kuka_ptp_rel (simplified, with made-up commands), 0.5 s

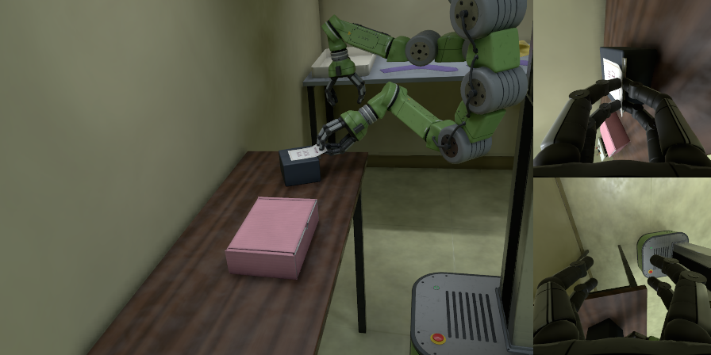R joints 17 -15 90 33 114 153 -76, 465 -321 131, -12 1 -99, -99 11 12, 79, tips 19 -48 146, 18 47 147, -18 47 147, -18 -47 146. L joints -52 -12 27 90 -26 -101 100, 496 6 88, 80 33 -50, -47 -18 -87, 0, tips 19 4 146, 18 -8 146, -18 -7 146, -18 5 145. Torso joints 684. Base. Camera 214 1354 673, 30 -85 -44, -95 -28 -12

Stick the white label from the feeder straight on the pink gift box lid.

R: PTP_REL {A1 -0.02, A2 0.13, A3 -0.12, A4 -0.04, A5 0.02, A6 -0.03, A7 0.04}
L: PTP_REL {A1 1.98, A2 0.39, A3 4.43, A4 3.62, A5 3.24, A6 -4.27, A7 -6.10}
